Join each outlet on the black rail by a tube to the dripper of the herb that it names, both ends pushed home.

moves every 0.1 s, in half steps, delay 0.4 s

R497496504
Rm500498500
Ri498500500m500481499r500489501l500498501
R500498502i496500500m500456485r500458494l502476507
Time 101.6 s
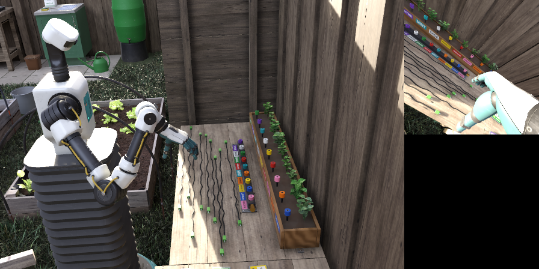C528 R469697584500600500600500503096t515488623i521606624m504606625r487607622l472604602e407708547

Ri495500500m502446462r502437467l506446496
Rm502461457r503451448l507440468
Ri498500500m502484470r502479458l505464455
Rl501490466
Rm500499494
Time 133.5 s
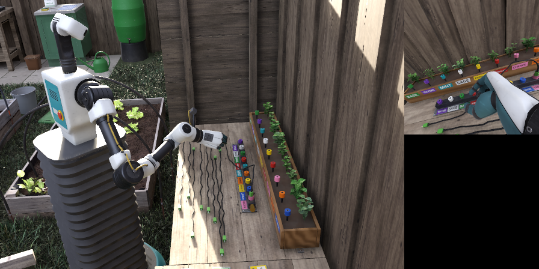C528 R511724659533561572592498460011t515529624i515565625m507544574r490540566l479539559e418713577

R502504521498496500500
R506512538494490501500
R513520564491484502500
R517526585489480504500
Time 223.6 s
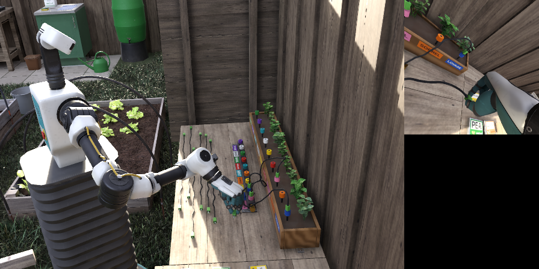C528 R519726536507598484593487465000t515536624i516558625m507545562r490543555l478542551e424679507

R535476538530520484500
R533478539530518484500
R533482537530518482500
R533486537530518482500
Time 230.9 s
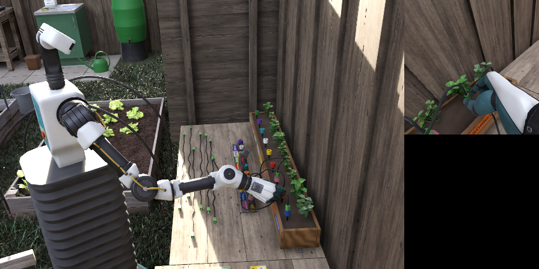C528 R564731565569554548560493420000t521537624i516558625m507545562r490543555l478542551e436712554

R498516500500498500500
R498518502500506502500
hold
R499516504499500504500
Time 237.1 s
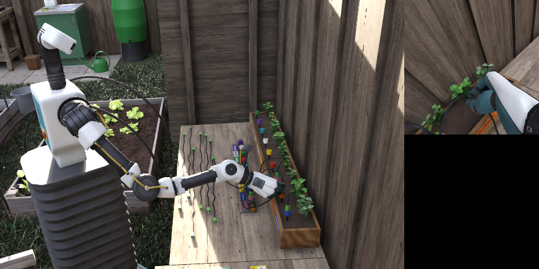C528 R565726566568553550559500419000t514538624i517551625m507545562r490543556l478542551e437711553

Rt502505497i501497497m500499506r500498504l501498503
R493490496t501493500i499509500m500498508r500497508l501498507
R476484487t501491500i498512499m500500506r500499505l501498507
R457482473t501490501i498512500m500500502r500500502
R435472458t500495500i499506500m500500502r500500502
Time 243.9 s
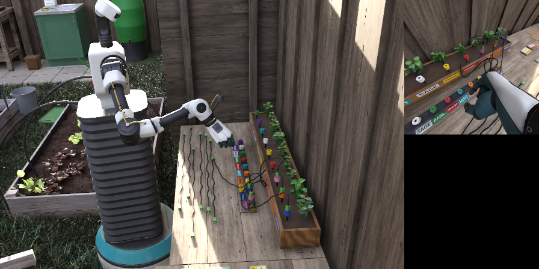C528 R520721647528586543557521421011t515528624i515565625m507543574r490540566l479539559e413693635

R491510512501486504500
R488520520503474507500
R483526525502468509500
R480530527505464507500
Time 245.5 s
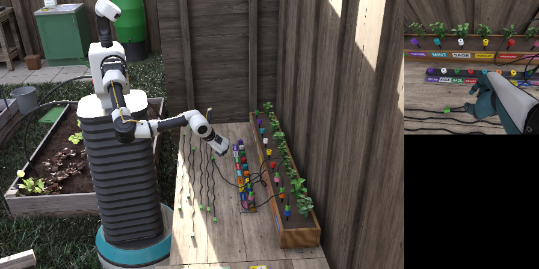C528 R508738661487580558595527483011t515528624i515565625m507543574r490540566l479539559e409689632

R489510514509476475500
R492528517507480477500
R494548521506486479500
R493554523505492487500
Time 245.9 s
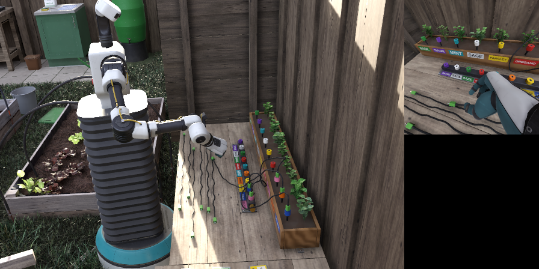C528 R504741664485578561599515506011t515528624i515565625m507543574r490540566l479539559e408687630

R496544520
R498524512
R499508506
hold
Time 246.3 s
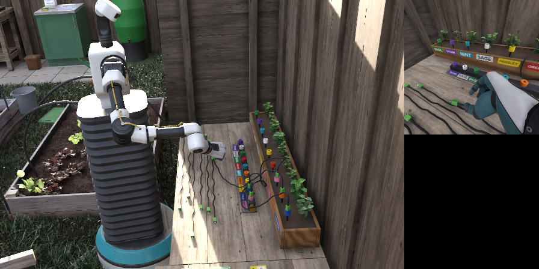C528 R503750667489576564599500517011t515528624i515565625m507543574r490540566l479539559e406694634

hold
hold
hold
R499504516
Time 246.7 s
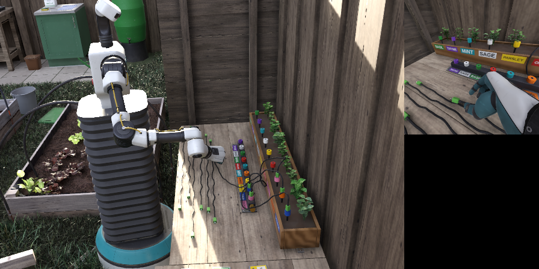C528 R503753669489576564599500517011t515528624i515565625m507543574r490540566l479539559e406697636

R499510533
R500518549
R498522557
R499524547
R500522529
R499520514
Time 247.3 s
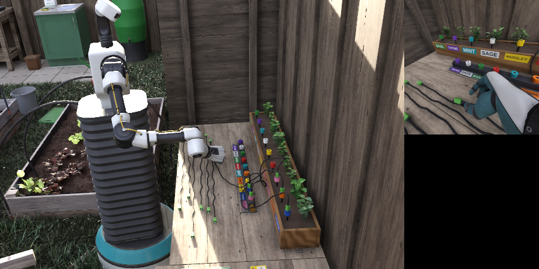C528 R503755674489576564599500517011t515528624i515565625m507543574r490540566l479539559e406702639

R498516508
hold
Rt500501500
hold
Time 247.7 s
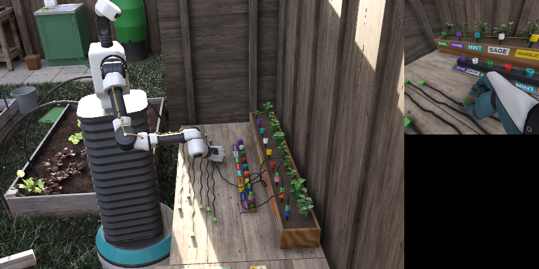C528 R503761681489576564599500517011t515528624i515565625m507543574r490540566l479539559e405708645

hold
R500498502
Rt500504500i500496500
hold
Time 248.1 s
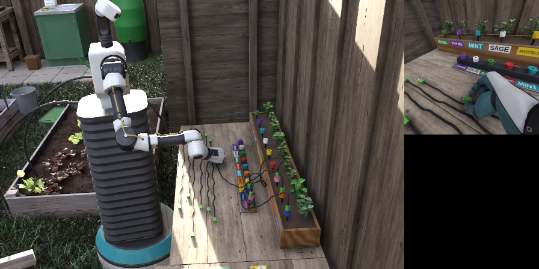C528 R503762681489576564599500517010t515529624i515565625m507543574r490540566l479539559e405709646

Rt500504500i500496500
Rt500504500i501496500
Ri501495500
Rt500501500i500499500
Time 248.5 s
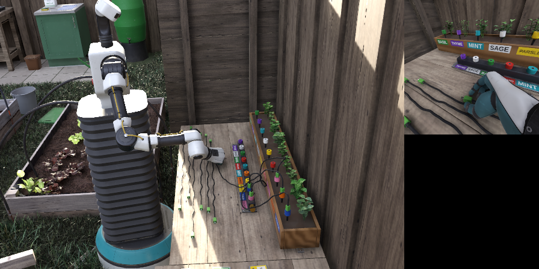C528 R503762681489576564599500517006t515532624i515562625m507543574r490540566l479539559e406709646

Rt501512496i502488496m500500499r500500499l500500499
Rt502523492i504478491m500500497r500500497l500500497
Rt503529488i505472487l501500497
Ri502474487m500500497r500500497
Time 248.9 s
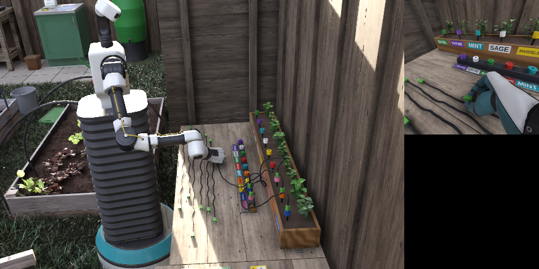C528 R503762681489576564599500517004t515533625i516560626m507543574r490540566l479539559e406709646

Rm500500497r500500497l501501498
Ri503474487m500500497l501501498
Rm500500497r500500497l500500498
Rt505528488m500500497l500500498
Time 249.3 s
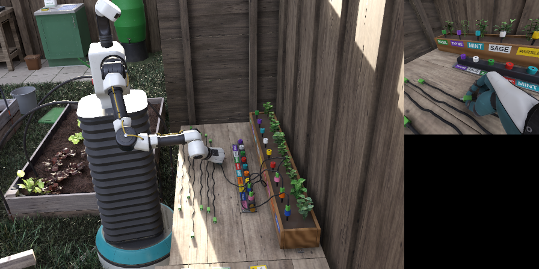C528 R503762681489576564599500517000t513535624i518557625m507544571r490540563l479539556e406709646

Rm500500497r500501497l500500498
hold
R498488500m500501498r500501498l500501498
R500466498
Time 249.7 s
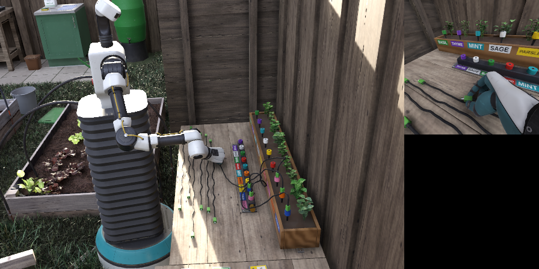C528 R503762681489576564599500517000t513535624i517556625m507544566r490540559l479540553e406709646

R506436491498498500500
R513410478496498497500m500501499r499501499l500501499
R519406469489494494500
R524424464480488488500
R528444465473484484500
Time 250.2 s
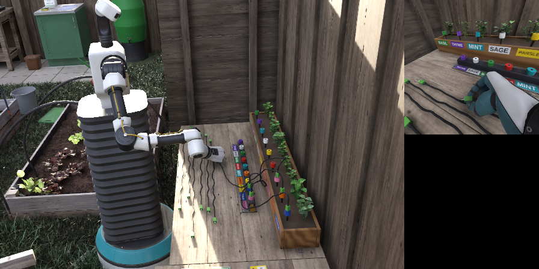C528 R503758680489576564599500517000t510536624i517556625m507545564r490541557l478541551e405705642

R527462467469482481500
R525468468467482481500
R523472468467482481500
R523472468469482481500
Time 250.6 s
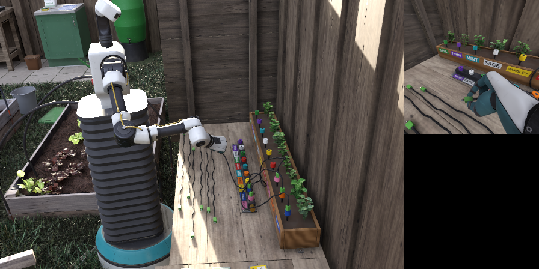C528 R507742673490583555597496523000t509536624i517556625m507546563r490542556l478542551e409695635

R523476470469482481500
R523478470470482479500
R523480470468482479500
R521480470467484481500
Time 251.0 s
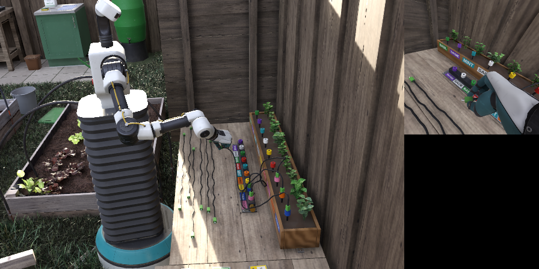C528 R513736665497594534592490537000t509536624i517556625m507546563r490542556l478542551e413693635

R521484470467484481500
R521486470467482481500
R523490470469482481500
R521492470469482481500
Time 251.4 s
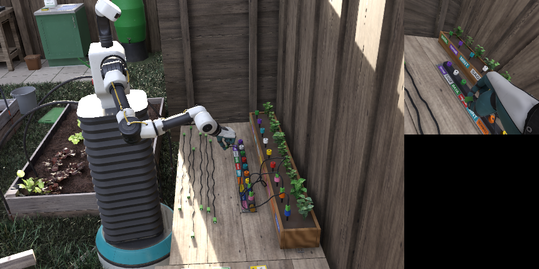C528 R518733658507599513585487551000t509536624i517556625m507546563r490542556l478542551e415693636

R521494468470482479500
R521494468468482479500
R521496468467484481500
R521498468467484481500
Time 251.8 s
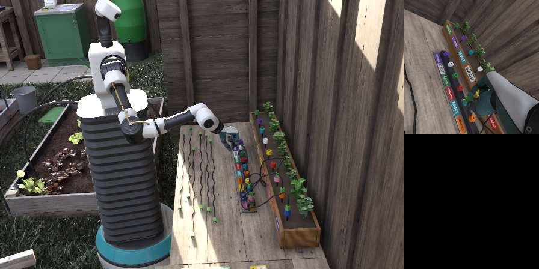C528 R523731650520598493577489563000t509536624i517556625m507546563r490542556l478542551e417694638

R521502468469482481500
R528518465473484482500
R537546461478490487500
R535562468486494491500
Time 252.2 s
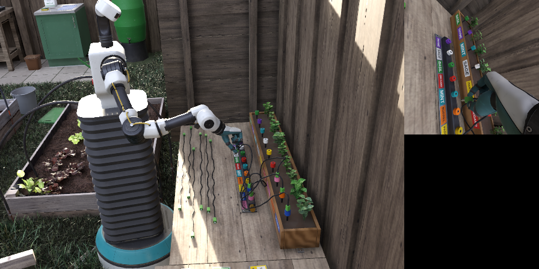C528 R529730642535590475567495574000t509536624i517556625m507546563r490542556l478542551e418696639

R524560483
R509540494t510528488i504475488r500501499
R502516500500500500500
hold
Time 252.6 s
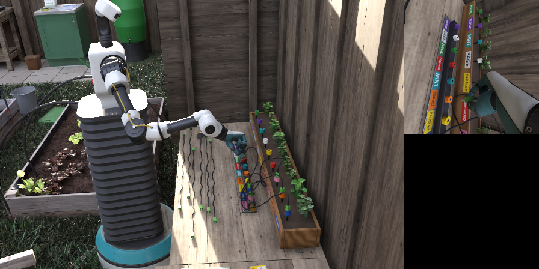C528 R536738633548580464559502581000t509536624i517556625m507546563r490542556l478542551e423701646

hold
R496496501
hold
hold
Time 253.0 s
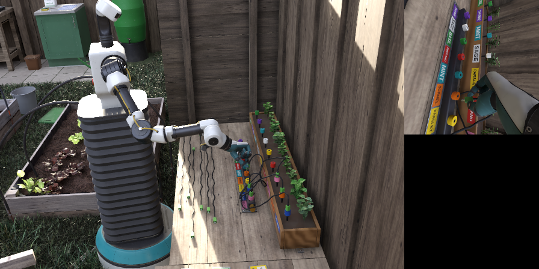C528 R538744632548579463558502581000t509536624i517556625m507546563r490543556l478542550e425702649

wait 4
Rt516527489
hold
hold
Rt510528488
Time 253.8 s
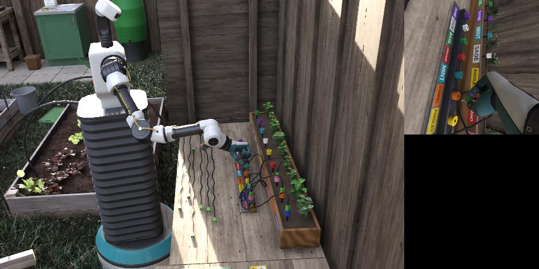C528 R538744632548580463558502581000t509536624i517556625m507546563r490543556l478542550e425702648

Rt505527488i504476488
Rt502525490i504477489
Rt499521491i504479490
Rt497519492i502480491
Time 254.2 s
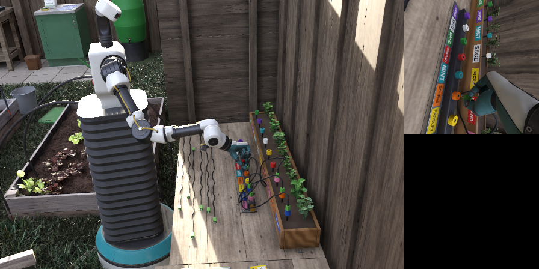C528 R538744632548580463558502581001t522534625i516556625m507545563r490543556l478542550e425702648

Rt496517494i503482492
hold
hold
hold
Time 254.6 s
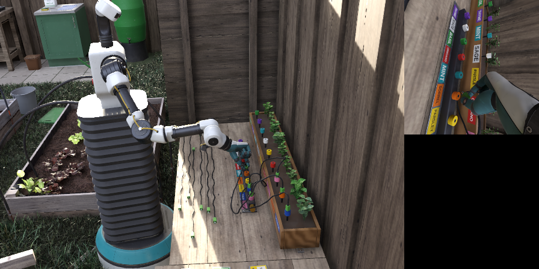C528 R538744632548580463558502581000t529537624i516555625m507545563r490543556l478542550e425702648

hold
R498494502
hold
hold
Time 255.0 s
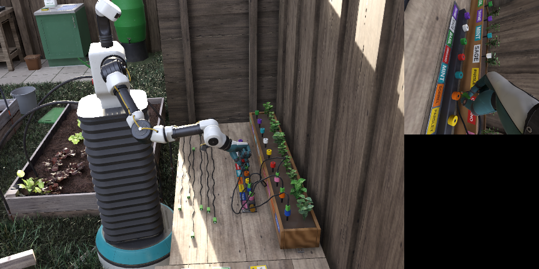C528 R538744632548580463558502581000t528535624i517555625m507545563r490543556l478542550e425702648

hold
Rt488510498i500493498m499498510r500497509l501497508
Rt490520493i502483493m500498507r500498507l501498506
Rt494529487i504474487m500500502r500500502l501500502
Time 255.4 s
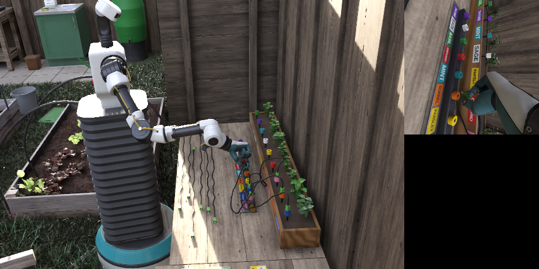C528 R538744632548580463558502581000t528535624i517555625m507545563r490543556l478542550e425702648

Rt501529487m500500497r500500497l501501498
Rt502529487i505472486m500500497r500500497
Rm500500497r500501497l500500498
Rm500500497r500501497l500500498
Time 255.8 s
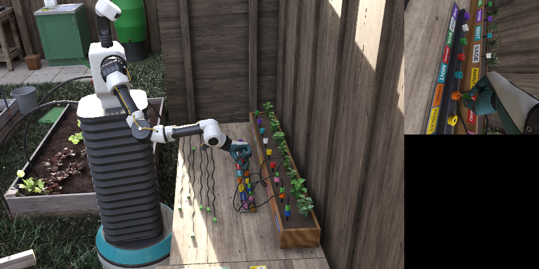C528 R538744632548580463558502581000t520535625i517557626m507544569r490541562l479540556e425702648

hold
Rt501528487m500501498r500501498l500501499
hold
hold
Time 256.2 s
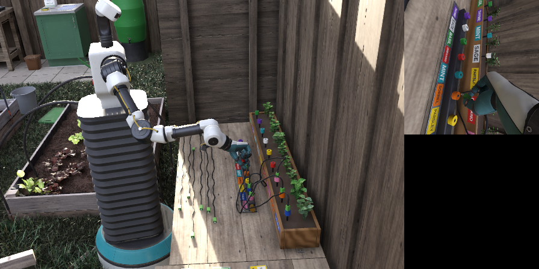C528 R538744632548580463558502581000t522536624i516557625m507544565r490542558l479540553e425702648

hold
hold
hold
R496496501496500499500
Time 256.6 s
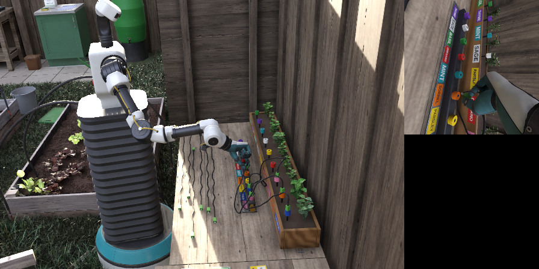C528 R538744632548580463558502581000t525537624i516557625m507545564r490542556l478541552e425702648

R496496501492500498500
R498498502492498498500
R498498502492498498500
R498496500490500498500t498526489m500500499r500501499l500501499
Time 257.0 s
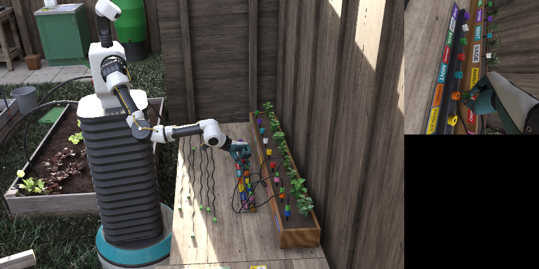C528 R538744632548579463558502581000t526537624i516557625m507545564r490542556l478541552e425702648

R498496502490500498500
R498498502491500496500
R498498500493500496500
R498498500492500498500
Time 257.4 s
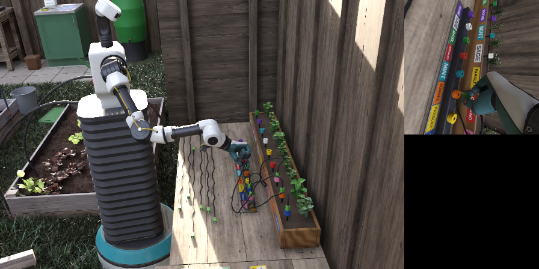C528 R538744632550576459558507581000t526537624i516557625m507545563r490543556l478541551e424703649

R498498500490498498500
R498498502490498498500t494524489
R496498501492500498500
hold
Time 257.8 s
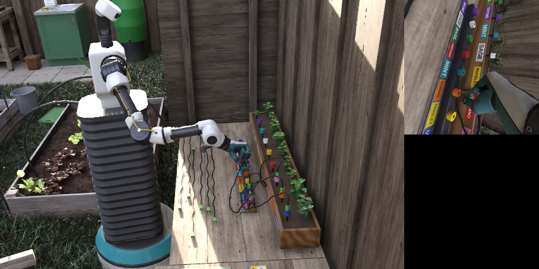C528 R538744631551573454558510581000t529539623i516557625m507545563r490543555l478542551e423705649

R498496502498500500500
hold
hold
Rt493524490
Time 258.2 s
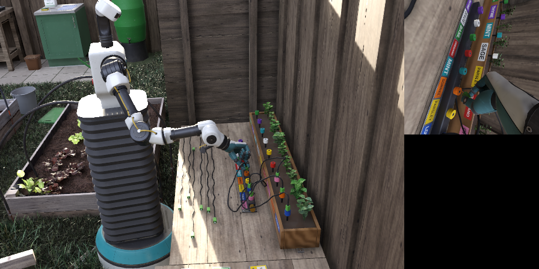C528 R537744631552570451558514580000t529539623i516557625m507545563r490543555l478542551e422706650

hold
hold
hold
hold
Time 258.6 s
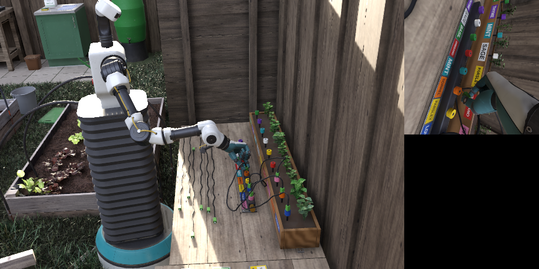C528 R538744631552570451558514581000t529539623i516557625m507545563r490543555l478542551e422706650

R500496502502500500500t492522491i505475488
R500494502506500499500t491519493i504478490
R500494502508500500500t491516494i504480491
R498494502508500502500t491515495i503482493
R499496504508500502500t493515495i503483493
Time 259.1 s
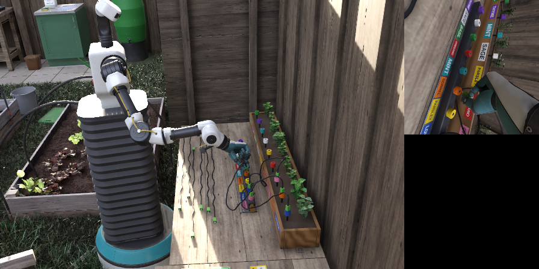C528 R538744631552570451558514581000t528538624i516557625m507545563r490543555l478542551e422706650

R499494504508502502500t495515495i503484494
R499494504506502501500t497515495i503485494
R499494504506500501500t498514495
R497496504508500502500
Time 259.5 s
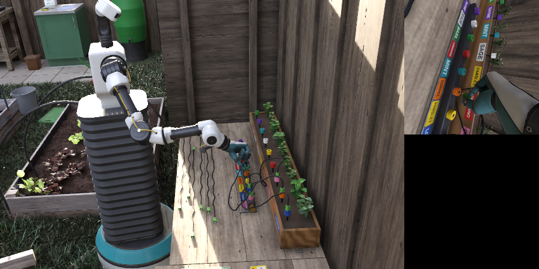C528 R538744631552573455558509581000t523536625i516557626m507545563r490543555l478542551e423704649

R498496502508500502500i502486494
R500494502508500500500
R500494502508500500500t499514495i502487495
R499494504508500502500
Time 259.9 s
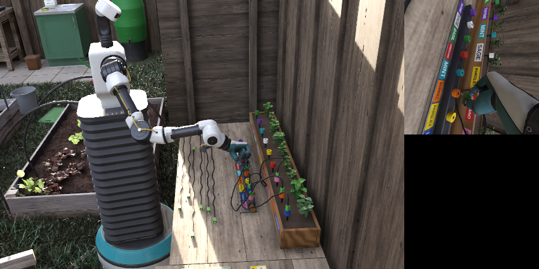C528 R538744632550576458558506581001t523535625i517557625m507545563r490543555l478542551e424703649

R499494504508500502500
Rt498513496
hold
hold
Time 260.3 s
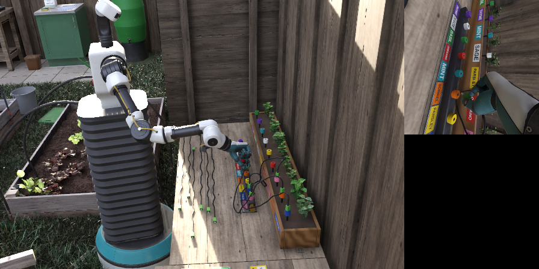C528 R538744632550578463558501581000t524536625i516557625m507545563r490543555l478542551e424702648

R496498497
R495502493
R495502493
R495502495
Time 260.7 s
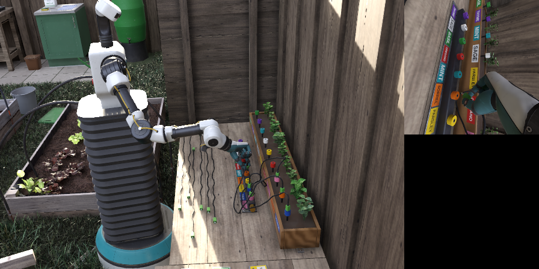C528 R538743632550579465558500581001t524535625i516557625m507545563r490543555l478542551e425702648

R496502497
R496502497
R498502500
R498502502
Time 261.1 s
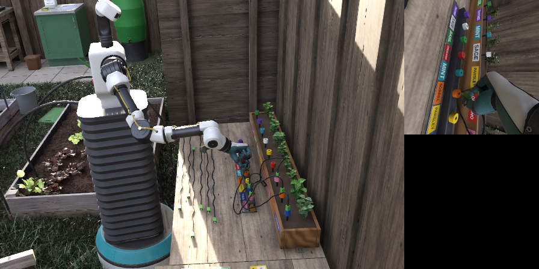C528 R538744630550579465558500581001t524535625i516557625m507545563r490543555l478542551e425701647

R497502504
R497502504
R498502502
R498502502
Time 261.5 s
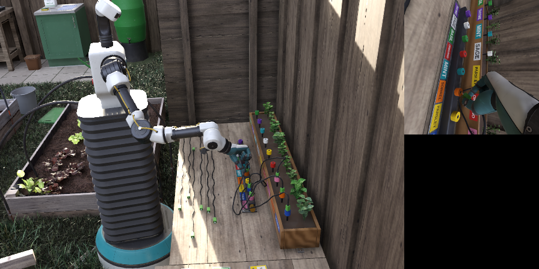C528 R538746630550579465558500581001t524535625i516557625m507545563r490543555l478542551e425702648

R497502504i502488496
hold
hold
hold
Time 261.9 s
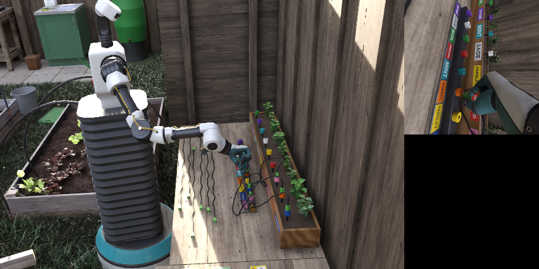C528 R538746630550579465558500581001t524535625i516557625m507545563r490543555l478542551e425702648

R497500504496500497500t501518493i503483493
R497500505495500495500t501519493i503482493
R494502507494498491500
R494502509492496488500
R496504511490498488500
